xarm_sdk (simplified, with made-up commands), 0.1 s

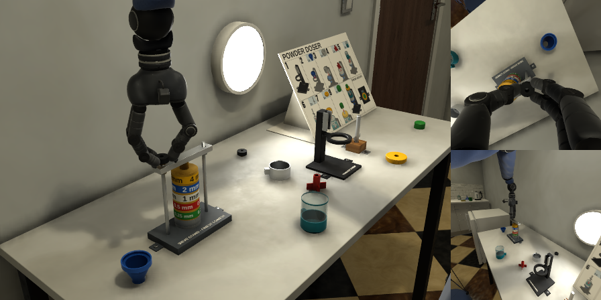R 743 85 207, 0 1 -100, 47 88 0, 16, tips 0 -21 176, 15 18 177, -15 19 177. Base. Camera -2 564 604, 69 -60 -41, -66 -75 -2
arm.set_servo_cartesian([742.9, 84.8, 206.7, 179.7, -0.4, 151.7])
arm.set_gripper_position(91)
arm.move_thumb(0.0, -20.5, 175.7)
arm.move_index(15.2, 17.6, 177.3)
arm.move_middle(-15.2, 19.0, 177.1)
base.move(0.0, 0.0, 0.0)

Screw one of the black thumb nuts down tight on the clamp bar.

arm.set_servo_cartesian([743.0, 85.7, 207.2, 179.7, -0.4, 127.2])
arm.set_gripper_position(8)
arm.move_thumb(0.0, -3.1, 168.2)
arm.move_index(15.2, 4.3, 172.4)
arm.move_middle(-15.2, 5.6, 172.1)
base.move(0.0, -0.1, 0.0)
